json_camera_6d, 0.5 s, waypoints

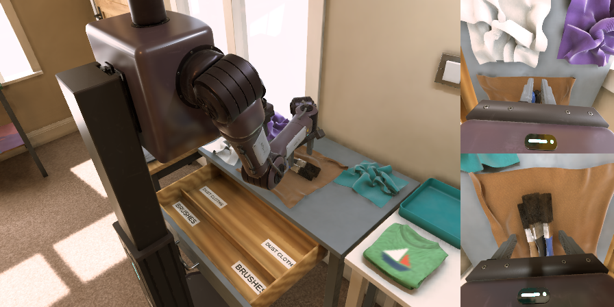R 257 13 1225, 10 80 60, -78 43 -45, 88. L 127 -74 1311, 19 75 64, 77 -51 38, 16. Base. Camera 1613, -10 -80 -59
{"right": {"position": [0.257, 0.013, 1.225], "rotation": [0.613, 0.424, -0.667, -0.784, 0.429, -0.448], "gripper": 0.088}, "left": {"position": [0.127, -0.074, 1.311], "rotation": [-0.607, -0.421, 0.674, 0.772, -0.512, 0.376], "gripper": 0.016}, "base": [0.000, 0.000, 0.000]}

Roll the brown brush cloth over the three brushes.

{"right": {"position": [0.259, 0.024, 1.232], "rotation": [0.613, 0.425, -0.666, -0.784, 0.430, -0.447], "gripper": 0.088}, "left": {"position": [0.127, -0.074, 1.311], "rotation": [-0.607, -0.421, 0.674, 0.772, -0.512, 0.376], "gripper": 0.016}, "base": [0.000, 0.000, 0.000]}
